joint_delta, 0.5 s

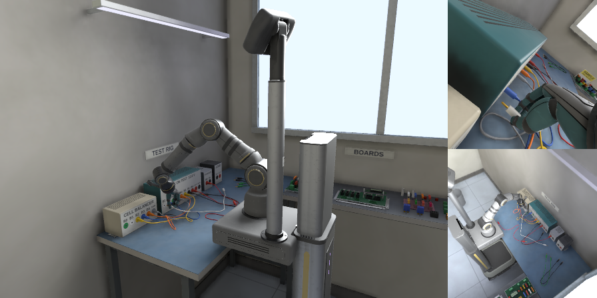R joints -4 44 14 94 -53 60 145, 519 11 52, 15 4 -99, -5 -100 -5, 7, tips 14 28 104, 17 48 105, 3 46 105. Torso joints 578. Base. Camera -375 999 625, 50 -84 -22, -86 -51 -2

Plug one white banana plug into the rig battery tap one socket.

R498490494519471466495493t501513495i500491496m500496498 B500500500
